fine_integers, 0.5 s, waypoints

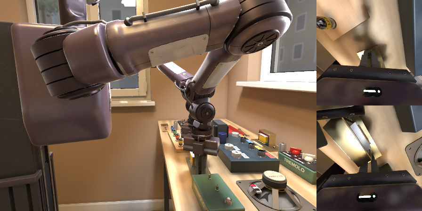R 422 -79 23, 0 0 -100, 69 -72 0, 9. L 468 36 23, 0 0 -100, 69 -72 0, 9. Base. Camera 120 -562 338, 30 94 -15, 95 -31 -2
42234,-7876,2318,29120,11711,-43,902,46807,3630,2317,-29115,-11687,19,902,0,0,0

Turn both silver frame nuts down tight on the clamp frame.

42321,-7876,2347,29128,11745,-77,2402,46871,3624,2352,-29130,-11694,-54,2402,3,-4,-1
